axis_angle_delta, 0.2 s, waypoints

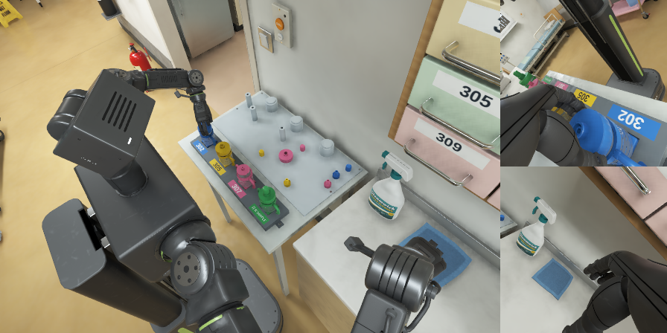R 376 -426 389, 0 0 -100, 100 0 0, 81, tips 13 -10 103, 18 89 104, 3 90 105, -11 90 102, -24 88 86. L 366 440 103, 1 -1 -100, 43 90 0, 51, tips 13 -7 105, 20 -70 105, 6 -70 105, -9 -35 47, -18 -35 43. Base. Camera 101 -452 1009, 26 54 -80, 79 -60 -15

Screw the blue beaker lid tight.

right position: 0.0 0.0 0.0; rotation: 0.38 -0.92 -0.13 0.1
left position: 0.0 0.1 0.0; rotation: 0.35 0.15 -0.92 1.1; gripper: 3.6; thumb: 0.0 -2.4 -0.3; index: -0.1 1.1 -0.1; middle: 0.0 1.3 -0.2; ring: 0.0 0.0 0.0; little: 0.0 0.0 0.0
base: 0.0 0.0 0.0
